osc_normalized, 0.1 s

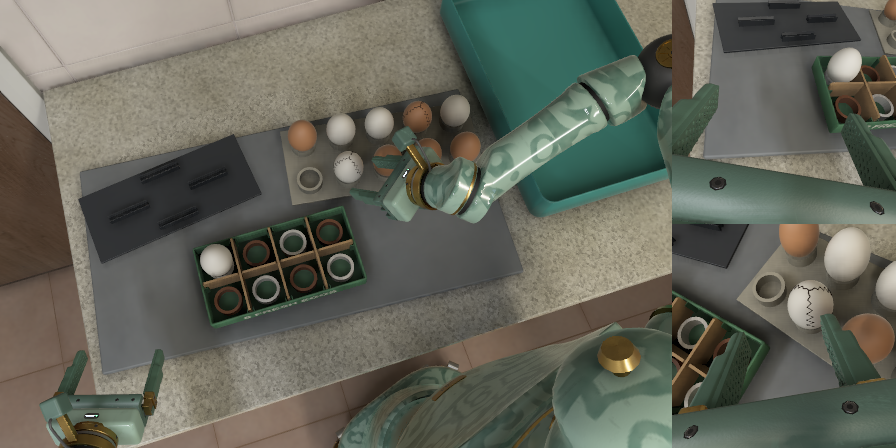R 478 -106 136, 67 25 -70, 36 -93 0, 58. L 448 364 172, 69 -48 -54, -57 -82 0, 100. Base. Camera 188 166 1044, 27 -19 -94, -58 -81 0

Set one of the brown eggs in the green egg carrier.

[-0.028, -0.137, 0.003, 0.000, 0.000, -0.018, -0.05, 0.000, 0.000, 0.000, 0.000, 0.000, 0.000, -0.82, 0.000, 0.000, 0.000]
